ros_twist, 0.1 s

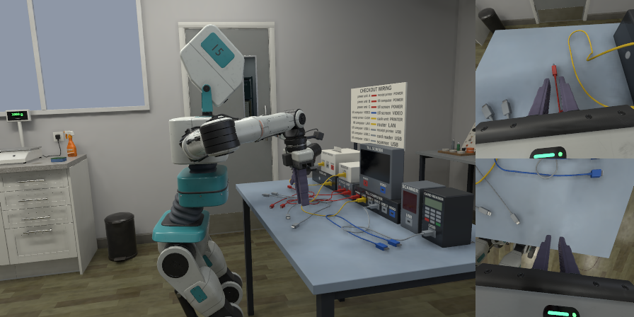R 387 -316 144, 11 2 -99, 21 -98 0, 18. L 474 359 47, -23 67 -71, 94 33 0, 21. Base. Camera 192 -1325 444, -1 99 -15, 100 0 -5

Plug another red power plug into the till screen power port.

right_twist: {linear: {x: 0.000, y: 0.000, z: 0.000}, angular: {x: 0.00, y: 0.00, z: 0.00}}
right_gripper: {position: 0.018}
left_twist: {linear: {x: -0.048, y: 0.144, z: -0.030}, angular: {x: 0.00, y: 0.00, z: 0.09}}
left_gripper: {position: 0.021}
cmd_vel: {linear: {x: 0.000, y: 0.000}, angular: {z: 0.00}}
